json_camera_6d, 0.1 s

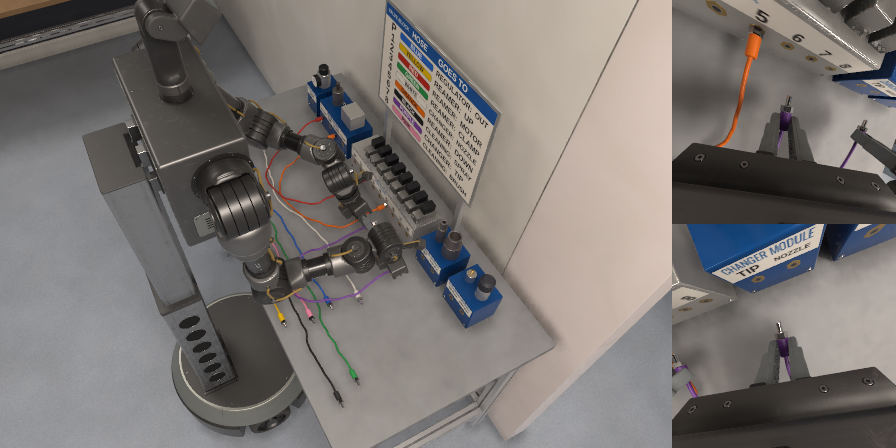R 173 127 1575, 23 41 88, 37 80 -46, 14. L 94 2 1663, 42 63 65, 47 46 -75, 14. Base. Camera 1437, 0 -58 -82
{"right": {"position": [0.173, 0.127, 1.575], "rotation": [0.899, -0.437, -0.031, 0.374, 0.803, -0.465], "gripper": 0.014}, "left": {"position": [0.094, 0.002, 1.663], "rotation": [0.774, -0.625, 0.105, 0.473, 0.459, -0.752], "gripper": 0.014}, "base": [0.000, 0.000, 0.000]}

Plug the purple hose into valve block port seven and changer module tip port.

{"right": {"position": [0.197, 0.115, 1.596], "rotation": [0.878, -0.479, 0.013, 0.436, 0.788, -0.436], "gripper": 0.000}, "left": {"position": [0.133, 0.012, 1.668], "rotation": [0.788, -0.612, 0.067, 0.438, 0.481, -0.760], "gripper": 0.000}, "base": [0.000, 0.000, 0.000]}
